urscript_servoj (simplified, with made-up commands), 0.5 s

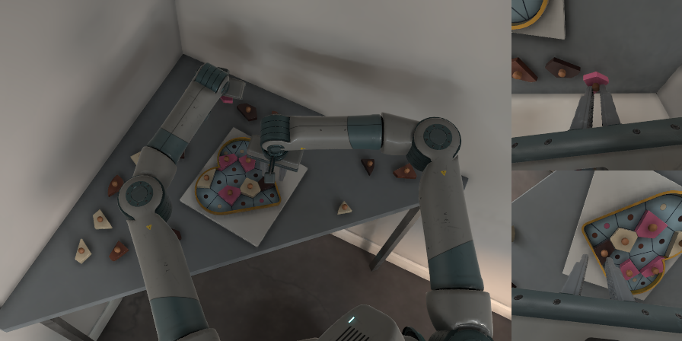R joints 99 13 -97 92 -88 86 -73, 620 9 66, 9 -5 -99, 47 88 0, 35. L joints 88 16 -84 55 76 -63 16, 902 90 70, 47 -20 -86, 41 91 1, 13. Torso joints 598. Base. Camera 7 197 1374, 43 -10 -90, -17 -98 2
right: servoj([1.7200, 0.2197, -1.6910, 1.6041, -1.5358, 1.5076, -1.2735])
right: rq_move(186)
left: servoj([1.5326, 0.2785, -1.4677, 0.9539, 1.3341, -1.1010, 0.2826])
left: rq_move(229)
set_torso([0.598])
set_base([0.000, 0.000, 0.0000])

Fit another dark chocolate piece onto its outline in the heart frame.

right: servoj([1.7400, 0.4216, -1.7274, 1.6980, -1.5143, 1.5343, -0.8309])
right: rq_move(108)
left: servoj([1.4941, 0.5193, -1.3990, 1.4335, 1.5129, -1.1493, -0.0531])
left: rq_move(236)
set_torso([0.601])
set_base([0.000, 0.000, -0.0002])
